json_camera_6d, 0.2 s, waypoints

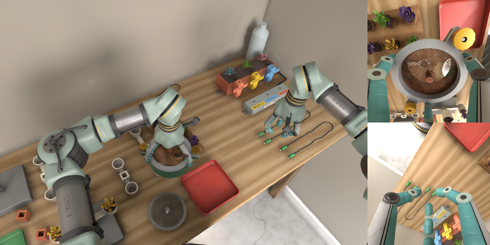R 322 23 904, -4 60 80, -63 -64 45, 34, tips 0 -25 147, 21 12 146, -21 12 146. L -47 95 879, -3 59 80, 83 46 -31, 137, tips 0 78 147, 65 -39 147, -65 -39 148. Base. Camera 918, 3 -60 -80
{"right": {"position": [0.322, 0.023, 0.904], "rotation": [-0.778, 0.485, -0.400, -0.628, -0.638, 0.446], "gripper": 0.034, "thumb": [0.000, -0.025, 0.147], "index": [0.021, 0.012, 0.146], "middle": [-0.021, 0.012, 0.146]}, "left": {"position": [-0.047, 0.095, 0.879], "rotation": [0.552, -0.660, 0.510, 0.833, 0.459, -0.308], "gripper": 0.137, "thumb": [0.000, 0.078, 0.147], "index": [0.065, -0.039, 0.147], "middle": [-0.065, -0.039, 0.148]}, "base": [0.000, 0.000, 0.000]}

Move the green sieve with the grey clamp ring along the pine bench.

{"right": {"position": [0.322, 0.023, 0.904], "rotation": [-0.778, 0.485, -0.400, -0.628, -0.638, 0.446], "gripper": 0.033, "thumb": [0.000, -0.025, 0.146], "index": [0.022, 0.013, 0.146], "middle": [-0.022, 0.013, 0.146]}, "left": {"position": [0.015, 0.114, 0.864], "rotation": [0.566, -0.652, 0.505, 0.824, 0.470, -0.317], "gripper": 0.122, "thumb": [0.000, 0.054, 0.152], "index": [0.032, -0.020, 0.150], "middle": [-0.032, -0.019, 0.150]}, "base": [0.000, 0.000, 0.000]}
